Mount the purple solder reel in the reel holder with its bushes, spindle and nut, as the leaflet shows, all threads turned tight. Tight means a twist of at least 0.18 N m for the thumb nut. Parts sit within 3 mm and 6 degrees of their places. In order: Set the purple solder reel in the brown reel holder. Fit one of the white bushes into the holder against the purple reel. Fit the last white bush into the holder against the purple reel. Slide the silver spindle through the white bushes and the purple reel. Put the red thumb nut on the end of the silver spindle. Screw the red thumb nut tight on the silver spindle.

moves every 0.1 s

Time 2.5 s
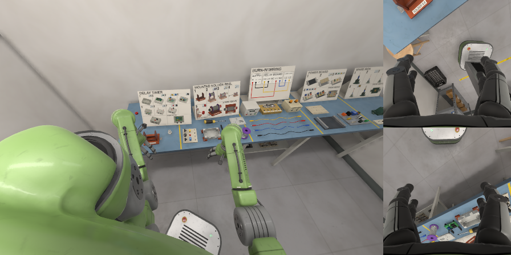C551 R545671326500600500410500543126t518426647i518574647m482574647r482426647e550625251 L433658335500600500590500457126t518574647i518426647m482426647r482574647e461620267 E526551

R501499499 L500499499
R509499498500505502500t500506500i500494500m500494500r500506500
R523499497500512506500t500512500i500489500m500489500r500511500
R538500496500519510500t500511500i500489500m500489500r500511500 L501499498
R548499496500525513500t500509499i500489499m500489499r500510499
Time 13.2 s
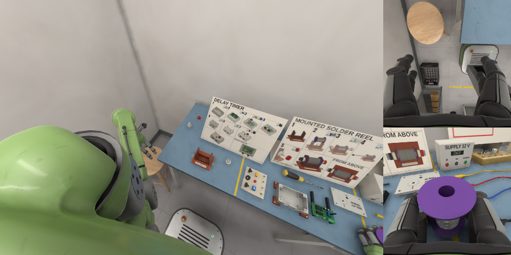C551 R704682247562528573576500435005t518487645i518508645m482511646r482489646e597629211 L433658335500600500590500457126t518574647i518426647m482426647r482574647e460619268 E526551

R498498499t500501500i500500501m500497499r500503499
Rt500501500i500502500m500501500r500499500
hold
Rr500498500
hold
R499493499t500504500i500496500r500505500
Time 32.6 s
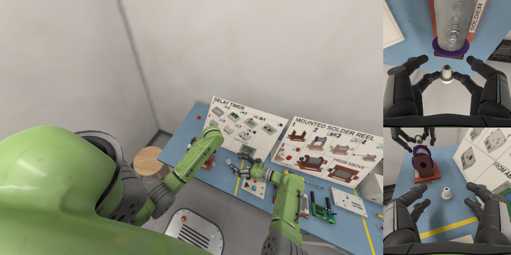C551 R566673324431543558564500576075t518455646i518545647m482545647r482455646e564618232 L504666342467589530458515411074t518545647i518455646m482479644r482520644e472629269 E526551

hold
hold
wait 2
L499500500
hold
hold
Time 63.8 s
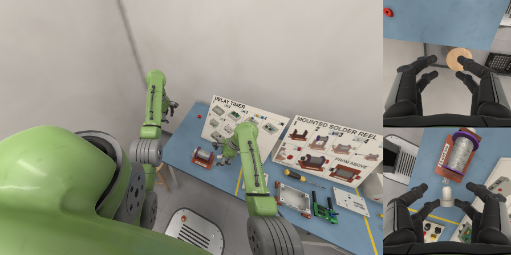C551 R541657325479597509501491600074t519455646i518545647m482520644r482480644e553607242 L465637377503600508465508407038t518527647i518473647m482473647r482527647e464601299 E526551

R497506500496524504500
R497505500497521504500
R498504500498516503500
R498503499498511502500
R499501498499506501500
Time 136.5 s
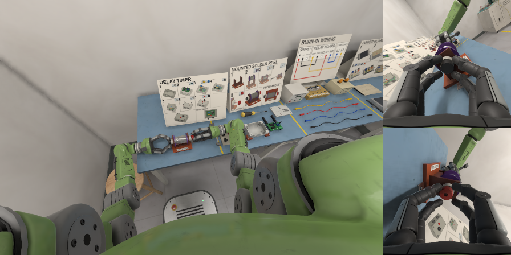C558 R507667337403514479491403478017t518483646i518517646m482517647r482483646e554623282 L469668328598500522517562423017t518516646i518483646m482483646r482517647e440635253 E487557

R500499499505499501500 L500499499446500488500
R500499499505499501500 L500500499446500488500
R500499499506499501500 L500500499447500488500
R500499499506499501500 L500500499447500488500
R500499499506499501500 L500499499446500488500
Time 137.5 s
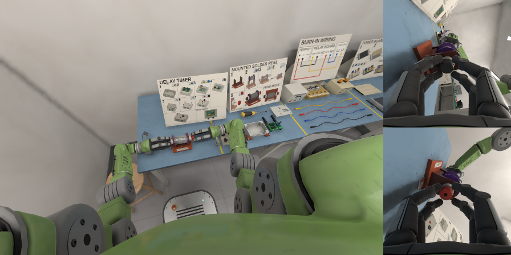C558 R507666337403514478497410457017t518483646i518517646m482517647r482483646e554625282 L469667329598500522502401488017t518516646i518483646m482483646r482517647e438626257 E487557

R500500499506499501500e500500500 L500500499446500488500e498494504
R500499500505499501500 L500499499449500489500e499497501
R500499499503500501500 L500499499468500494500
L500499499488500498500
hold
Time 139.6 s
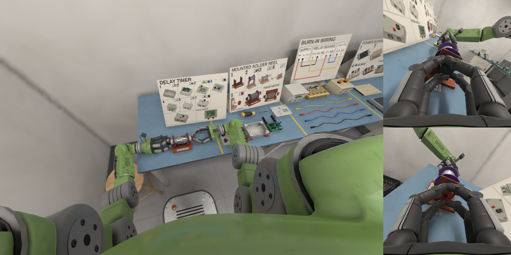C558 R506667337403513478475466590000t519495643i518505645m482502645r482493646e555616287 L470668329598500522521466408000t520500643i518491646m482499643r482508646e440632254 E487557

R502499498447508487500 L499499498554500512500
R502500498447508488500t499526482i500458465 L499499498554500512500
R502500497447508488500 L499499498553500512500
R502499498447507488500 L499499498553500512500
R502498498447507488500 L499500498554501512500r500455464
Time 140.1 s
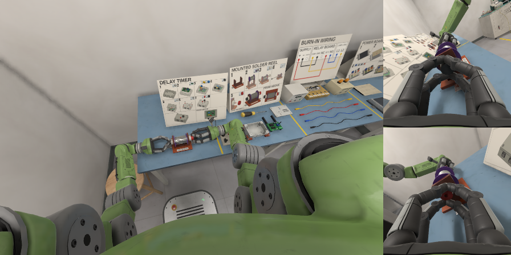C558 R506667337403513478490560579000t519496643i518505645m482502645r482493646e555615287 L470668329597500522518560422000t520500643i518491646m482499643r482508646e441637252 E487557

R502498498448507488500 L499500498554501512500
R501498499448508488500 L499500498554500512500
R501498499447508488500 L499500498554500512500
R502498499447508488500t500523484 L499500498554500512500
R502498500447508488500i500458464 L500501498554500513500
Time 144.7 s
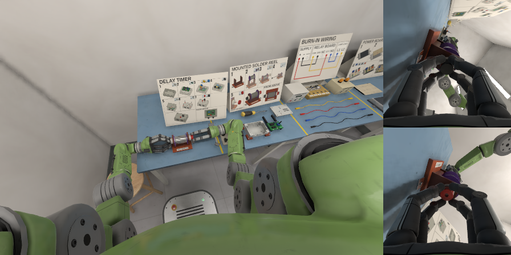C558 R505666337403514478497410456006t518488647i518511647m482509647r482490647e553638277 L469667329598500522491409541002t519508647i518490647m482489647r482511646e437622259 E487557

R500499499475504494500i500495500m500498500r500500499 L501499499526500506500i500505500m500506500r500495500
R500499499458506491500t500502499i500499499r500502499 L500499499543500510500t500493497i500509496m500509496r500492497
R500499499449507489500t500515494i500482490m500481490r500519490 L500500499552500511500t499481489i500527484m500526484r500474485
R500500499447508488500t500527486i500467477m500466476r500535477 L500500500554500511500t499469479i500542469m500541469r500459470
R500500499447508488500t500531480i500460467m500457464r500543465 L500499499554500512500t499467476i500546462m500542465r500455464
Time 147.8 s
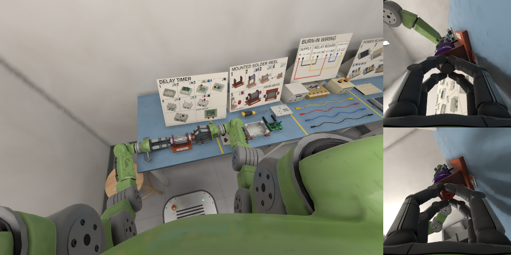C558 R506666337403514478521591464005t519486646i518507644m482512646r482492644e554617285 L469667328598500522491592539008t519512645i518488646m482490645r482512646e441639251 E487557

R499500498543494509500i500512503r500491502 L499499499457500491500i500494501m500491502
R500499499552493511500 L500500499448500489500i500498501m500496501
R500500499553492512500i500501501r500499500 L500499499447500488500i500499500m500499500
R500499499553492512500i500499500 L500499499447500488500m500501500
R500499499553492512500 L500499499446500488500
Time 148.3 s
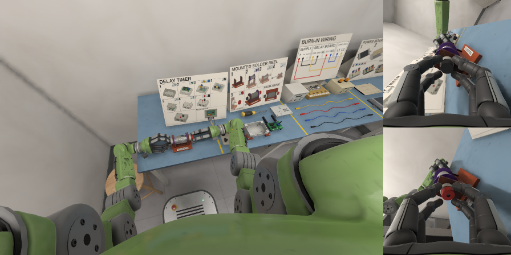C558 R506666337403514478502587550018t519483647i518518647m482516647r482483646e554623282 L469667329598500522510588453017t519517647i518483647m482483647r482516646e441637252 E487557

R500500499553492512500 L500500499446500488500
R500500500554492512500 L500499499446500488500
R500499499553493512500 L500499499447500488500
R500499499553493512500 L501499499446500488500
R500500499553492512500 L500499499446500488500
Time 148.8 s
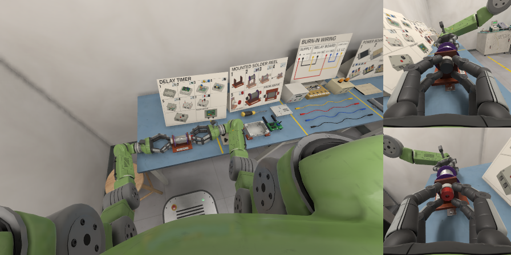C558 R506666337403514479479506598018t519483647i518517647m482516647r482484646e553629279 L469667328598500522522506403017t519517647i518483647m482483647r482516646e440634253 E487557

R500499499553492512500 L500499499446500488500
R500499499553492512500 L500500499447500489500
R501500499553492512500 L500500499447500489500
R500499499553492512500 L500499500446500488500
R500499499553493512500 L500499500446500488500
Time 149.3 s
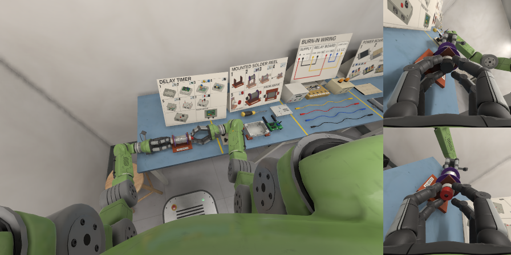C558 R506666337403514478475426562018t519483647i518517647m482516647r482484646e553634278 L469667328598500522515425435017t519517647i518483647m482483647r482516646e439629255 E487557

R500500499554493512500 L500499499447500488500
R500499499554492512500 L500499499447500488500
R500499499553492511500 L500499499446500489500
R500500499549493511500 L500499499450500490500
R500499499532496507500 L500500499468500493500
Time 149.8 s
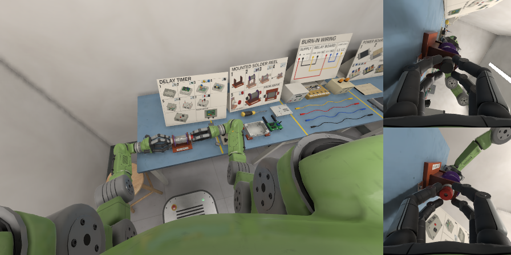C558 R506666337403514478496408462018t519483647i518517647m482516647r482484646e553637277 L469667329598500522492407535017t519517647i518483647m482483647r482516646e437623258 E487557

R500499499 Le500503498
L500499499
Le502504496
hold
hold
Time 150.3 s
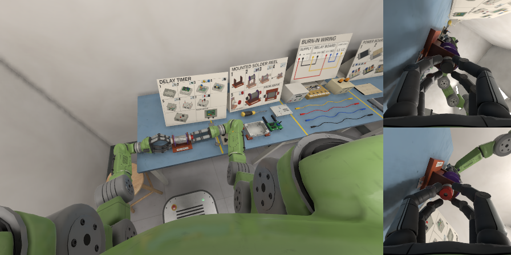C558 R506666337403514479498412452018t519483647i518517647m482516647r482484646e553637277 L469667329598500522490411545017t519517647i518483647m482483647r482516646e437624258 E487557

Rt500504500i500497500m500497500r500502500 L501500499t500497500i500503500m500503500r500498500
R500499499499500500500t500506500i500495500m500495500r500505500 L501500499501500500500t500495500i500505500m500505500r500495500
R499499499498500500500t500506500i500495500m500494500 L501499499502500501500m500505500
R499500499497500499500t500506500i500495500m500494500r500505500 L501499499503500501500t500495500i500505500m500505500r500495500
R499500499496500499500i500495500m500494500r500505500 L501499499504500501500t500495500i500505500m500505500r500495500
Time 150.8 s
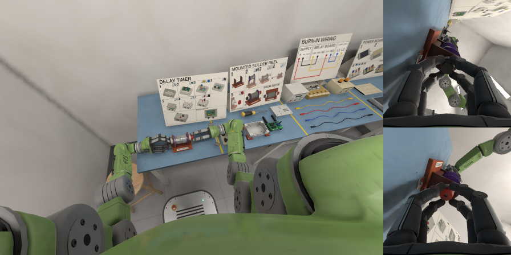C558 R505666337403514478497411455004t519491647i518511647m482510647r482489647e553637277 L469667329598500522491410542006t519511647i518489647m482489647r482511647e438624258 E487557

R500499499492501498500t499500500i500495500m500494500r500505500 L501499500509500502500t500495500i500505500m500505500r500495500
R500499499475504494500i500495500r500505500 L501500499526500505500t500495500i500505500m500506500r500495500
R500500499457507490500t500501499m500498499 L501500499543500509500t500499499i500502499m500502499r500498499
R500499499449508489500t500516493i500483491m500481490r500518491 L500499499552500512500t500488493i500520489m500519489r500480489
R500499499448508489500t500529484i500468478m500465475r500533477 L500499499553500512500t499474484i500538474m500535475r500463475
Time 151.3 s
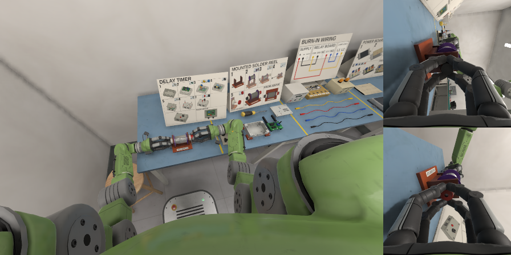C558 R505666337403514479484402508000t519492647i518505646m482506647r482493647e553636277 L469667329598500522503401489000t519506645i518492646m482495646r482507646e439627256 E487557

R500499499447507489500t500534476i500459465m500456462r500543464 L500499499554500511500t499468478i500545463m500543464r500455464
R500499499447507488500r500541465 L499499499554500511500i500545464m500542465
R501499499447508488500i500462468m500458464r500539468 L500499499554500512500
R501499499447508488500t499531478 L500499499554500512500t498473480m500540466
R501499499447508488500i500463469 L500499498554500512500
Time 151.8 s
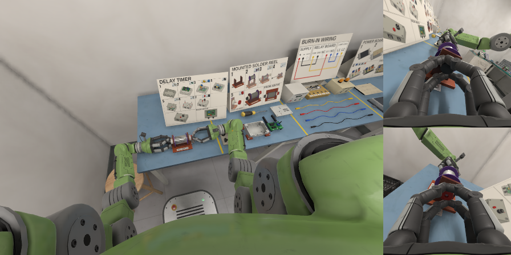C558 R505666337403514478474466590000t520495646i518502643m482504646r482498644e553631278 L470667329598500522521466408000t520501644i518492646m482498644r482507646e440632253 E487557

R501499499447508488500 L500499498554500512500r500456464
R501499499448508488500 L500499498554500512500
R501499499448508488500 L499499498553501512500
R501499498447508487500 L499499498553501512500
R501499498447508487500 L500500498554500512500i500546463
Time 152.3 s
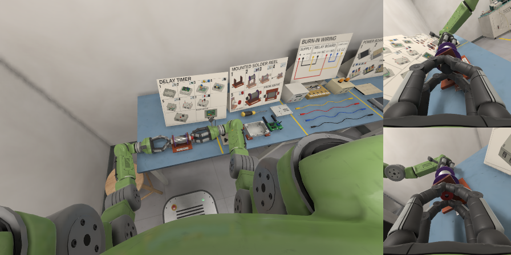C558 R505666336403513478488552584000t520494646i518502643m482504646r482498644e554626280 L470667329598500522518552417000t520501644i518492646m482498644r482507646e441636252 E487557

R501499499448507488500i500462469 L500500498554500512500
R501498499448507488500 L499500498554500512500
R501498499447508487500 L499500498554500512500
R501498499447508487500r500537469 L499500498553500512500
R501498500447508488500m500456462 L499500498554500513500
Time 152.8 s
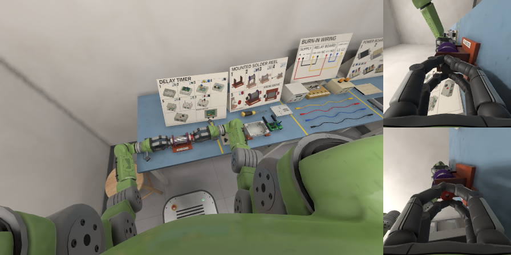C558 R505666336403514478516599495000t520494646i518503644m482506647r482499643e554618284 L470666329597500522498600508000t520500643i518491647m482498644r482507646e441639251 E487557

R501498500451507489500 L499500498550500512500
R501498500469505493500 L499500499532500507500m500539467
R500498500488502497500 L499500499513501503500r500454463
Rr500536470
hold
L500500499m500536468r500453462
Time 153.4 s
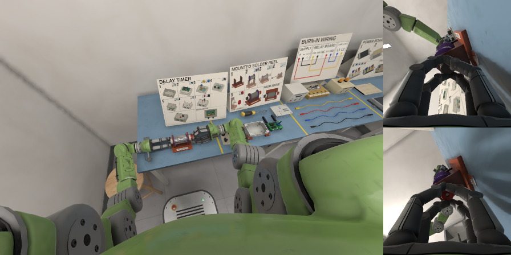C558 R505666337403514478522588458000t520494646i518502643m482507647r482499643e555615287 L469667329598500522490589545000t520499643i518491647m482501643r482509647e441640251 E487557

hold
Rt498529480i500465474m500457467r500532475 L499500499t498479484i500544467m500533473r500456467
Rt498515490i500482489m500475484r500516490 L499500499499500500500t499493494i500527484m500515489r500474484
R501498499502500501500t499496498i500505500m500500496r500493501 L498500499498500499500t499511502i500503497m500492501r500498497
R501498500505499501500t499489501i500515504m500509500r500484504 L497500499496500499500t499517503i500493499m500483503r500507499
R501499499516498503500m500508500 L497500499485500497500t499516504i500492500m500483504r500507500
R500500498532495507500t500492502i500514504m500507501r500489503 L498500499467500493500t499512502i500493500m500485503
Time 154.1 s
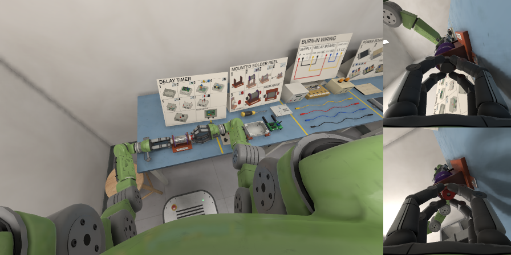C558 R506665337403514478521593469009t519486646i518512646m482514646r482488646e555615286 L469667329598500522492593535012t519515646i518486646m482488646r482513646e441639251 E487557

R499501498544493510500 L500499499455500490500t499504501m500494501
R500500499549493511500t500499500i500502500m500501500 L501500498451500489500i500499500m500499500
R500500499549493511500 L500499499451500489500t500499500
R500500498549493511500 L500500499450500489500t500498500m500502500
R500499498549493511500i500499500 L500499499450500489500
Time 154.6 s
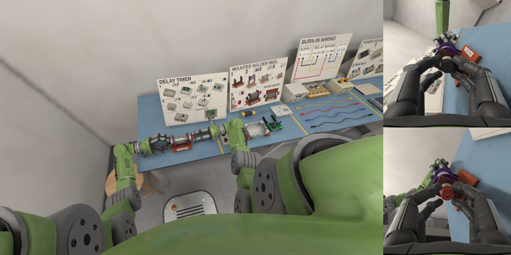C558 R506666337403514478503590544018t519483647i518517647m482517647r482483647e554622283 L469667329598500522509591459019t518518647i518483646m482482647r482516647e441637252 E487557

R500499499549493511500 L500499499451500489500
R500499499549493511500 L500499499451500489500
R500499499549493511500 L500500499450500489500
R500500499549493511500 L500499499450500489500
R500500500549493511500 L500499499450500489500
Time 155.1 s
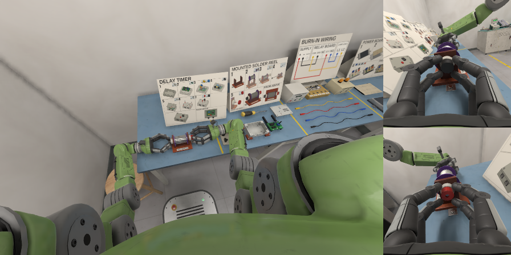C558 R506666337403514478480511597017t519483647i518517647m482517647r482483647e554627280 L469667328598500522522511403018t518517647i518483646m482484647r482516647e440635253 E487557

R500500499549493511500 L500499499450500489500
R500499499549493511500 L500499500451500489500
R500499499550493511500 L500499500451500489500
R500499499549493511500 L500500499451500489500
R500499499549493511500 L500500499450500490500
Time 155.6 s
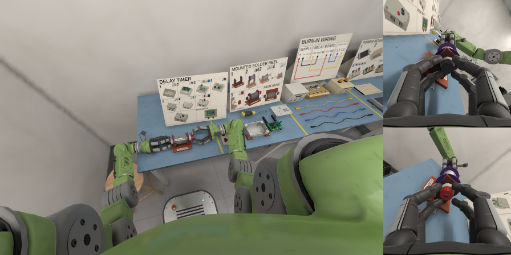C558 R506666337403514479475427564017t519483647i518517647m482517647r482483647e553632278 L469667329598500522514427434018t518517647i518483646m482484647r482516647e439631254 E487557

R500499499549493511500 L500499499450500490500
R500500499550493510500 L500499499450500489500
R500500499549493510500 L500499499451500489500
R500499499538494508500 L500499499462500492500
R500499499519497504500 L500499499481500496500
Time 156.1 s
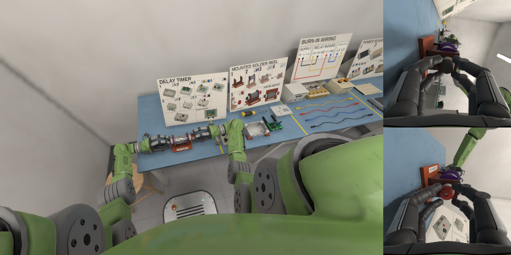C558 R506666337403514478489402484017t519483647i518517647m482517647r482483647e553635277 L469667329598500522497401513018t518517647i518483646m482484647r482516647e438626257 E487557

hold
hold
R501499499500500500500 L500500499500500500500
hold
hold
Rt500505500i500495500m500495500r500505500 L501499499t500494500i500504500m500506500r500495500
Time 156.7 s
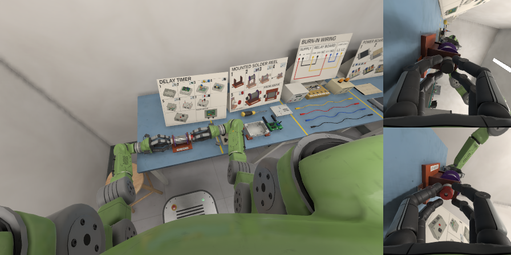C558 R506666337403514478490403479017t519483647i518517647m482517647r482483647e553636277 L469667329598500522496402518018t518517647i518483646m482484647r482516647e438626257 E487557

R499500499 L501499499501500500500
R499500499499500500500t500505500i500494500m500495500r500505500 L501499499t500494500i500504500m500506500r500495500
R499499499t500505500i500494500m500494500r500505500 L501499499501500500500t500494500i500504500m500506500r500495500
R499499499499500500500t500501500i500494500m500494500r500505500 L501499499502500501500t500494500i500504501m500506500r500495500
R499499499498501500500t500499500i500494500m500494500r500505500 L501499500503500501500t500495499i500504500m500506499r500495499
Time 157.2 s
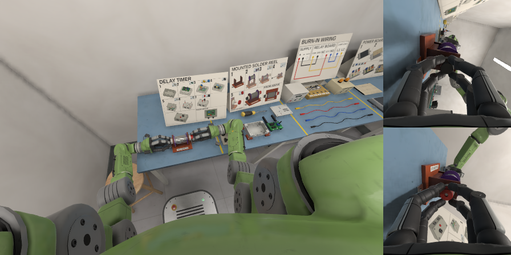C558 R506666337403514478490402481003t519489647i518509647m482509647r482489647e553636277 L469667328598500522497401516003t518508647i518489647m482491648r482510647e438626256 E487557

R499499499496501499500t500507497i500491496m500491496r500509496 L501500500504500501500i500505500r500500499
R499499499491501498500t500520490i500475485m500475485r500525485 L501500499509500502500i500506500
R500499499474504494500t500527485i500467476m500467477r500534477 L500500499526500506500t500494497i500508496m500511495r500491496
R501499499456506490500t499525484i500465474m500467475r500536474 L500499500544500509500t500482490i500525485m500527484r500473486
R501499499448508488500t499524484i500464472m500464472r500539471 L500499500553500511500t500474484i500535475m500536474r500462476
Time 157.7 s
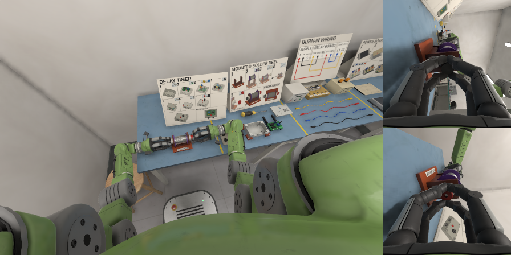C558 R505666337403514478482403519000t519496644i518503644m482501643r482495644e553634278 L470667328598500522505402479000t520504646i518493646m482497646r482508646e439628255 E487557

R501499499446508488500t499527481i500461467m500464470r500540468 L500498500556500512500t499473482i500538471m500537471r500460472
R501499499445508488500 L499498499557499512500t498473480i500543466m500537468r500456466
R501499499445508488500 L499498499556500512500t498478485i500537474m500531476r500462474
R501500497445508488500 L500498499555500512500i500538473m500532475
R500500496445508488500 L500498499556500512500t499479486i500537475m500531477
